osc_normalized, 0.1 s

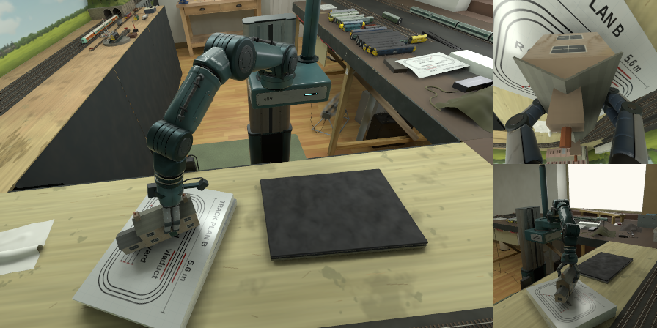R 565 -358 120, 10 -29 -95, 94 33 0, 57, tips 0 -38 122, 10 33 123, -10 33 123. Camera 918 -156 609, -72 1 -69, 9 99 -7

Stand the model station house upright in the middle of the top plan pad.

[0.006, -0.006, -0.002, 0.000, 0.000, 0.000, 0.21, 0.000, 0.000, 0.000, 0.000, 0.000, 0.000, 0.000, 0.000, 0.000]
